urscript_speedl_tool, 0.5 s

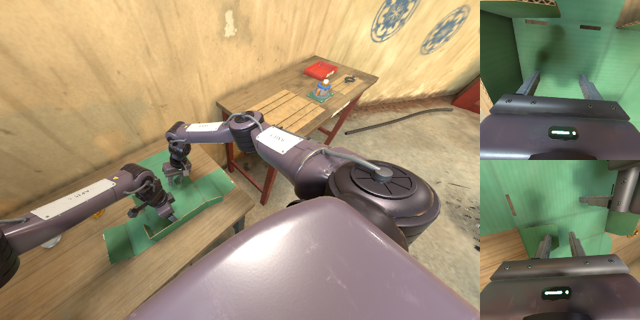R -307 669 376, -33 91 -25, -73 -41 -55, 35. L -304 692 245, 0 100 0, -60 0 80, 79. Base. Head -38 53. Camera 707, 0 80 60, 100 0 0

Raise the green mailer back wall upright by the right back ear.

speedl(in_tool([-0.001, -0.078, -0.115, 0.38, 0.00, 0.00]), a=5) # right
rq_move(173) # right
speedl(in_tool([0.000, 0.000, 0.000, 0.00, 0.00, 0.00]), a=5) # left
rq_move(71) # left
set_base([0.000, 0.000, 0.000])
set_head([0.00, 0.00])
